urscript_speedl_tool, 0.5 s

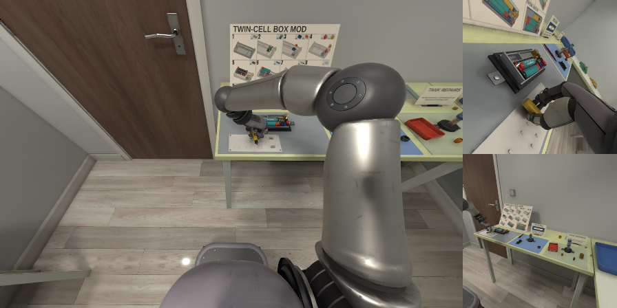R 89 433 390, 4 100 -1, 99 -3 11, 12, tips 13 26 105, 20 51 105, 6 51 105, -8 34 50. Base. Camera 456, 0 82 58, 100 0 0

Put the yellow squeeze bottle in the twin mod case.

speedl(in_tool([0.069, 0.069, -0.050, 0.12, 0.01, -1.03]), a=5)
rq_move(255)
set_thumb([0.000, 0.000, 0.000])
set_index([0.000, 0.000, 0.000])
set_middle([0.000, 0.000, 0.000])
set_ring([0.000, 0.002, -0.001])
set_base([0.000, 0.000, 0.000])
